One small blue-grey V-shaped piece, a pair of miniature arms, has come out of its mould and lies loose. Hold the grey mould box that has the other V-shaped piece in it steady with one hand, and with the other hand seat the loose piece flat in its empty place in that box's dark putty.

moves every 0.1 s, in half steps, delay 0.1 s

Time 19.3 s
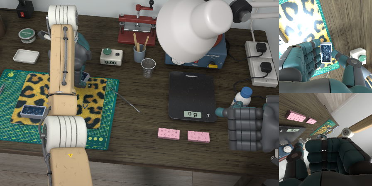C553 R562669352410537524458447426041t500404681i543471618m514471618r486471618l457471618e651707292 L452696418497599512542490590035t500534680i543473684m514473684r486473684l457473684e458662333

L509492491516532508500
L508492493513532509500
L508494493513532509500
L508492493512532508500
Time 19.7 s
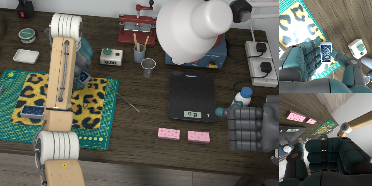C553 R562669352410537524458447426041t500404681i543471618m514471618r486471618l457471618e651707292 L454695418494596526563484576035t500534680i543473684m514473684r486473684l457473684e452674330

L507492495504532509500
L509490496500530509500
L509490496500530509500
L507492495504526506500
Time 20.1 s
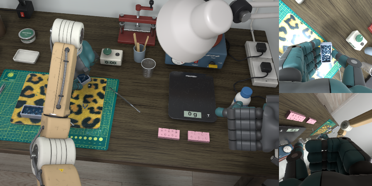C553 R562669352410537524458447426041t500404681i543471618m514471618r486471618l457471618e651707292 L455694417495595532581485557035t500534680i543473684m514473684r486473684l457473684e450677328

L503494495503514504500
hold
hold
hold
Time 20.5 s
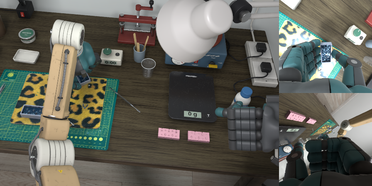C553 R562669352410537524458447426041t500404681i543471618m514471618r486471618l457471618e651707292 L456693417495594534587488547035t500534680i543473684m514473684r486473684l457473684e449678327

hold
hold
L503492495
hold
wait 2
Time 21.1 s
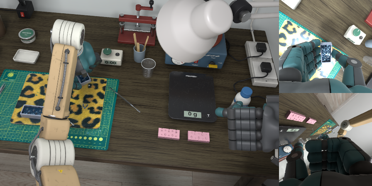C553 R562669352410537524458447426041t500404681i543471618m514471618r486471618l457471618e651707292 L456693416495594534587487547035t500534680i543473684m514473684r486473684l457473684e449678327

L502496496
hold
R501498498
Re487504498 Le510494503
Re486502493 L501498498e510492498
Re485500490 Le511488496
Re481500488 Le511488496
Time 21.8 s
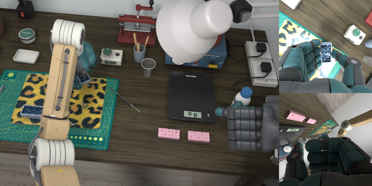C553 R562669352410537524458447426041t500404681i543471618m514471618r486471618l457471618e650707291 L456693417495594534587487547035t500534680i543473684m514473684r486473684l457473684e449677327

Re479496487 Le512484495
R502500496e477496484 L500498496e511482492
Re476494481 Le511480492
Re476492481 Le513478491
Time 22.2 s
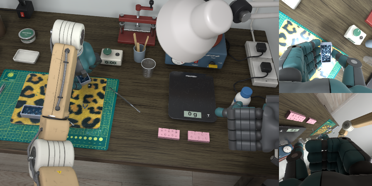C553 R562670352410537524459447426041t500404681i543471618m514471618r486471618l457471618e647705287 L456693416495594534587487547035t500534680i543473684m514473684r486473684l457473684e450675325

R503498499e474488480 Le513476491
Re472486479 Le513474491
Re472484479 Le513472491
Re472484479 Le515472492
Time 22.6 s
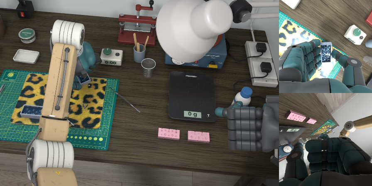C553 R562670352410537524459447426041t500404681i543471618m514471618r486471618l457471618e643703282 L456693417496594534587487547035t500534680i543473684m514473684r486473684l457473684e451670322

Re474482480 Le513472491
Re476480481 Le515470492
Re476478481 Le515470492
Re476478481 Le514468494
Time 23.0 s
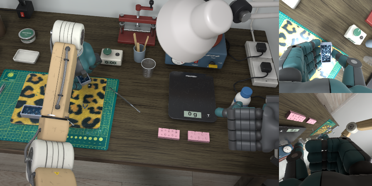C553 R562670352410537524459447426041t500404681i543471618m514471618r486471618l457471618e639699276 L457693417496594533587487547035t500534680i543473684m514473684r486473684l457473684e452665319

R502496496e478476482 L500496496e514468494
Re477476484 Le514466494
Re477474484 Le514466494
Re477472484 L502494496e515464496
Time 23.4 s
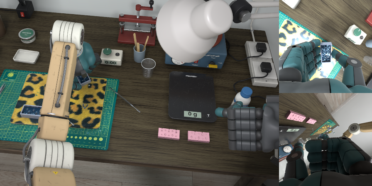C553 R562670352410537524459447426041t500404681i543471618m514471618r486471618l457471618e635694271 L456693416496594533587487547035t500534680i543473684m514473684r486473684l457473684e453659316

Re479470485 Le515464496
R503496499e479472487 Le515464496
Re484474492 Le513468500
Re487478495 L500494496e513472502
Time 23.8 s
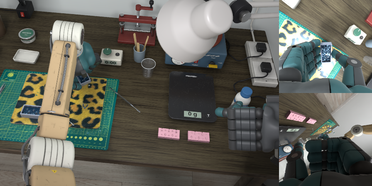C553 R562669352410537524459447426041t500404681i543471618m514471618r486471618l457471618e631688266 L456693417496594533587487547035t500534680i543473684m514473684r486473684l457473684e455653314

Re488482496 Le513476502
Re490484497 Le512478504
R502494496 L502492496
Re495490502 Le511482505
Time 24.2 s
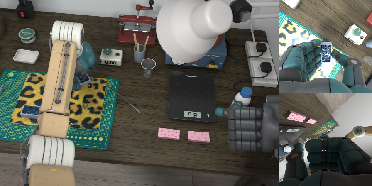C553 R562670352410537524459446426041t500404681i543471618m514471618r486471618l457471618e629685264 L456693416496594533587487547035t500534680i543473684m514473684r486473684l457473684e456649313

hold
hold
hold
hold
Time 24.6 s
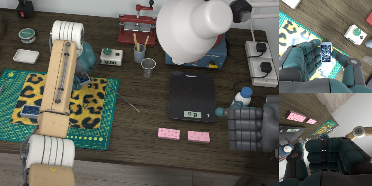C553 R562669352410537524458447426041t500404681i543471618m514471618r486471618l457471618e629684263 L456693416496594534587487547035t500534680i543473684m514473684r486473684l457473684e456648313

L524494492497506501500
L548494484496510500500
L573494479491514500500
L587496474489518499500
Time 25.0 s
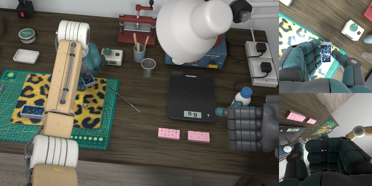C553 R562669352410537524459447426041t500404681i543471618m514471618r486471618l457471618e629684264 L463693415497595531589488543035t500534680i543473684m514473684r486473684l457473684e458649313

L598496473489520499500
L602498471487520500500
L605496470487522500500
L603496469487522498500
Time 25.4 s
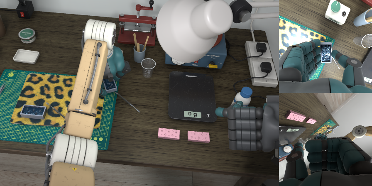C553 R562669352410537523459446426041t500404681i543471618m514471618r486471618l457471618e629684264 L484693409501597523595492530035t500534680i543473684m514473684r486473684l457473684e468651314

L602498471487522498500
L602498471487520498500
L602498471487520500500t500488497i500507498
L602498471487518500500
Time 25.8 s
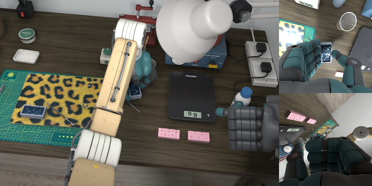C553 R562669352410537524459447426041t500404681i543471618m514471618r486471618l457471618e629684264 L506693403505599513599493515035t500534680i543473684m514473684r486473684l457473684e481650316

L603498469489512499500
R496498498 L601500468493506501500
R485502508 L594502469496502500500
R471508517 L586502472496500500500
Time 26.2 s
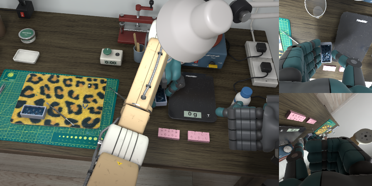C553 R562669352410537524459447426041t500404681i543471618m514471618r486471618l457471618e628684264 L529694397505600506600495508035t500534680i543473684m514473684r486473684l457473684e496646317

R461512525501502498500 L567506478
R456514529 L547508483497500501500
R458512526 L524512488
R462510521 L511514492
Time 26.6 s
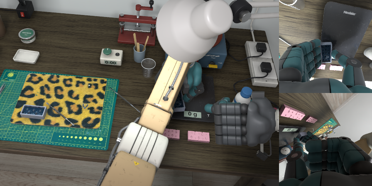C553 R554673358410537524458447426041t500404681i543471618m514471618r486471618l457471618e619685267 L542697394504600503600496508035t500534680i543473684m514473684r486473684l457473684e506642316

R470508516 L501514494
R478506513 L498512495
R487500507 L496508496
R495498502 L496506496
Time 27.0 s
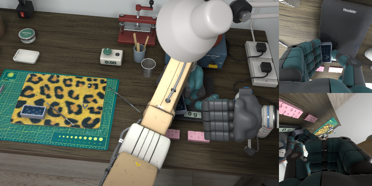C553 R548675362410537524458447426041t500404681i543471618m514471618r486471618l457471618e612684270 L543700393504600503600496508035t500534680i543473684m514473684r486473684l457473684e507643315

L497506496
L498506495
R499498497 L498508495
hold
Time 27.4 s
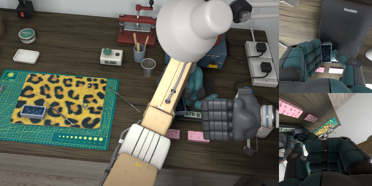C553 R548675362411537524458447426041t500404681i543471618m514471618r486471618l457471618e612684271 L543701394504600503600496508035t500534680i543474683m514474683r486474683l457474683e507643315

hold
hold
hold
R498496499
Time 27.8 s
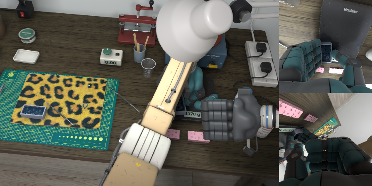C553 R548675362411537524458447426041t500404681i543471618m514471618r486471618l457471618e612684270 L543701394504600503600496508035t500534680i543474683m514474683r486474683l457474683e507642316

R497496501
R497496501
hold
hold
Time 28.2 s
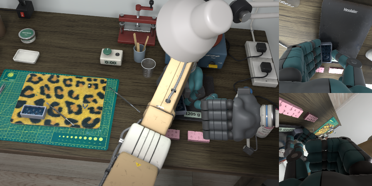C553 R548675363411537524458447426041t500404681i543471618m514471618r486471618l457471618e612684271 L543701394504600503600496508035t500534680i543474683m514474683r486474683l457474683e507642316

L496500494t500491498i500505498m500504499r500504499l500504499
L496496494t500497500i500502500m500501500r500501500l500501500
L496494494t500501500i500499500m500499500r500499500l500499500
Lt500501500i500499500m500499500r500499500l500499500
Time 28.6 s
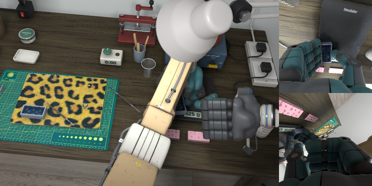C553 R548675363411537524458447427041t500404681i543471618m514471618r486471618l457471618e612684271 L543701394504600503600496508036t500535680i543473684m514473684r486473684l457473684e507642316

Lt500502500i500498500m500498500r500498500l500498500
L498496495t500502500i500497500m500497500r500497500l500497500
Lt500506500i500493500m500492500r500492500l500493500
Lt500508500i500491500m500491500r500491500l500491500
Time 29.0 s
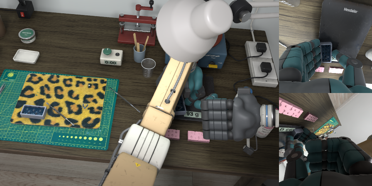C553 R548675363411537524458447427041t500404681i543471618m514471618r486471618l457471618e612684271 L543701394504600503600496508041t500537680i543470684m514470684r486470684l457470684e507643315

Lt500505500
Lt500502500
hold
hold
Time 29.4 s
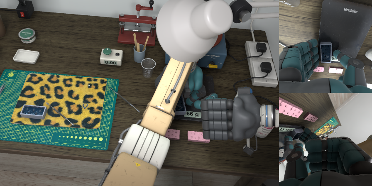C553 R548675363411537524458447427041t500404681i543471618m514471618r486471618l457471618e612684271 L543701394504600503600496508054t500542680i543462684m514462684r486462684l457462684e507643315

L496496496
hold
hold
L496496494
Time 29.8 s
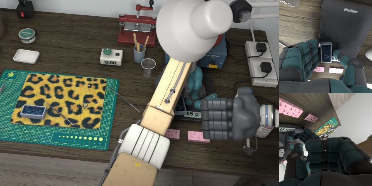C553 R548675363411537524458447427041t500404681i543471618m514471618r486471618l457471618e612684271 L543701394504600503600496508054t500542680i543462684m514462684r486462684l457462684e507643315

hold
hold
L500480496
R496500498 L501462494499500502500
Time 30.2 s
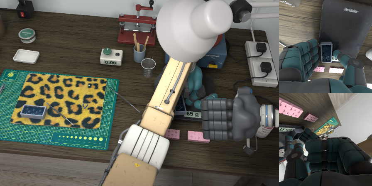C553 R548675363411537524458447427041t500404681i543471618m514471618r486471618l457471618e612684271 L543701393504600503600496508054t500542680i543462684m514462684r486462684l457462684e507643315

R488512505 L500456496497500505500
R480526512 L500466496494500508500
R478528516 L498478495
R482524513
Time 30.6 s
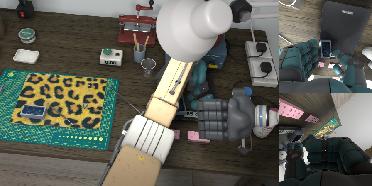C553 R545679365410537524458447426041t500404681i543471618m514471618r486471618l457471618e609684271 L544693394500600500600500509054t500542680i543462684m514462684r486462684l457462684e509637317

R488512505
hold
R499496497
hold
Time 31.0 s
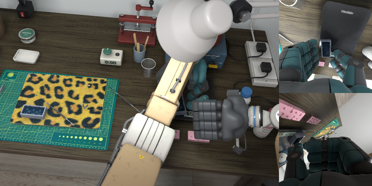C553 R543682366410537524458447426041t500404681i543471618m514471618r486471618l457471618e607684271 L543693393500600500600500509054t500542680i543462684m514462684r486462684l457462684e509636318

R496498498
R494502499
R491508500 L498496495
R491510500
R492508498
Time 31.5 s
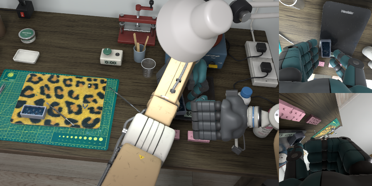C553 R542683367411537524458447426041t500404681i543471618m514471618r486471618l457471618e606684271 L543693393500600500600500509054t500542680i543462684m514462684r486462684l457462684e509636318

R495506497
R499506497
R499506497
R499504497
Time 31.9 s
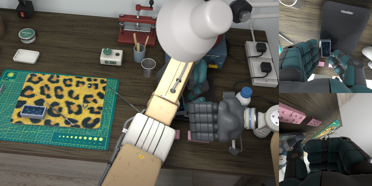C553 R541685367411537524458447426041t500404681i543471618m514471618r486471618l457471618e605685271 L544693394500600500600500508054t500542680i543462684m514462684r486462684l457462684e509636318

hold
R499498497
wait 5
R497498496
hold
hold
hold
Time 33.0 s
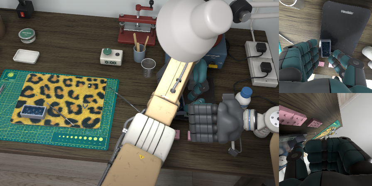C553 R541687367411537524458447427041t500404681i543471618m514471618r486471618l457471618e605685270 L544693394500600500600500508054t500542680i543462684m514462684r486462684l457462684e509636318

R499500497
R499502497
hold
hold
R499500497t500499499
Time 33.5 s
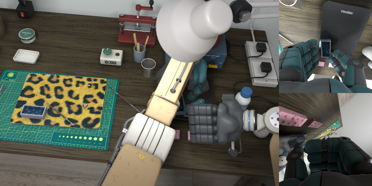C553 R541687367411537524458447426041t500404681i543471618m514471618r486471618l457471618e605685270 L544693393500600500600500508054t500542680i543462684m514462684r486462684l457462684e509636318

R498502499t500498499
hold
Rt500497499
R499500497t500497499
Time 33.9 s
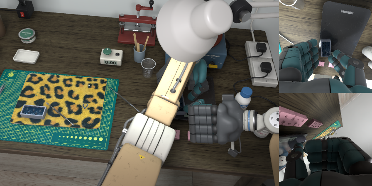C553 R541688367411537525458448426041t500404680i543471618m514471618r486471618l457471618e604685270 L544693393500600500600500508054t500542680i543462684m514462684r486462684l457462684e509636318

hold
hold
L476490495t500497500i500503500m500503500r500503500l500503500
L451484495500502500500t500491500i500509500m500509500r500509500l500509500
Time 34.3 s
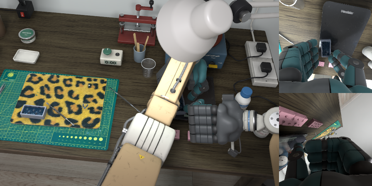C553 R541687367411537525458448426042t500403680i543471618m514471618r486471618l457471618e604685270 L543693393500600500600500508054t500542680i543462684m514462684r486462684l457462684e509636318

L435486496500512500500t500488500i500513500m500513500r500513500l500513500
L437492495500524500500t500492500i500502500m500502500r500502500l500502500
L446496495500532500500t500495499i500502499m500502499r500502499l500502499
L455500495500534500500t500498500i500503500m500503500r500503500l500503500
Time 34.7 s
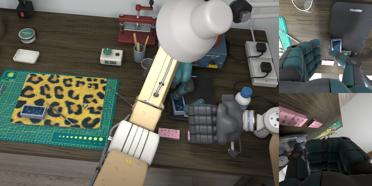C553 R541688367411537525458448426042t500403680i543471618m514471618r486471618l457471618e605685270 L530691393500600501600500496037t500533680i543471684m514471684r486471684l457471684e501642317

L460500495499536502500i500502500m500502500r500502500l500502500
L462500496497536501500t500494499i500503500m500503500r500503500l500503500
L462500496500536500500t500498500i500502500m500502500r500502500l500502500
L460502495500536500500t500498500
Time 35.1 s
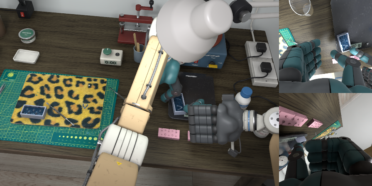C553 R541688367411537525458448426042t500403680i543471618m514471618r486471618l457471618e605685270 L522692393500600500595500469032t500530680i543473684m514473684r486473684l457473684e496645317

L455500495500536500500t500494498i500504499m500504499r500504499l500504499
L452498498500536500500t500499500i500501500m500501500r500501500l500501500
L445502497499536502500t500494498i500502499m500502499r500502499l500502499
L441500497499536502500t500500501i500499500m500499500r500499500l500499500
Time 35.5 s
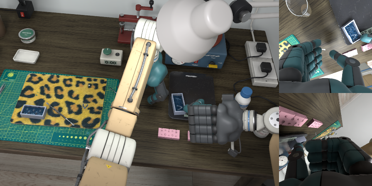C553 R541688367411538525458448426042t500403680i543471618m514471618r486471618l457471618e604685270 L512692393500600501583500444026t500528679i543476683m514476683r486476683l457476683e489649316

L439500496498536499500t500498500i500501500m500501500r500501500l500501500
L441498497498536499500t500502502i500499501m500499501r500499501l500499501
L441498497500536500500t500501501
L442500495500536500500
